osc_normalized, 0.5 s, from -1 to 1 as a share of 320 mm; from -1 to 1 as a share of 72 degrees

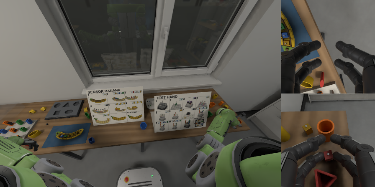R 385 -791 36, 2 -76 -64, -100 -2 0, 7, tips 18 -11 147, 18 11 147, -18 15 148, -18 -15 148. L 292 600 142, 0 0 -100, -93 38 0, 24, tips 18 20 147, 18 -20 147, -18 -20 146, -18 20 147. Base. Camera 112 -8 746, 68 -7 -73, -10 -100 0

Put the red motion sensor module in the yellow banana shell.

[0.000, 0.000, 0.001, 0.000, 0.000, 0.000, 1.00, 0.000, 0.023, -0.008, 0.000, -0.030, -0.014, 0.000, -0.034, -0.013, 0.000, 0.034, -0.013, 0.000, 0.000, 0.000, 0.000, 0.000, 0.000, 0.61, 0.000, 0.000, 0.000, 0.000, 0.000, 0.000, 0.000, 0.000, 0.000, 0.000, 0.000, 0.000, 0.000, 0.000, 0.000]
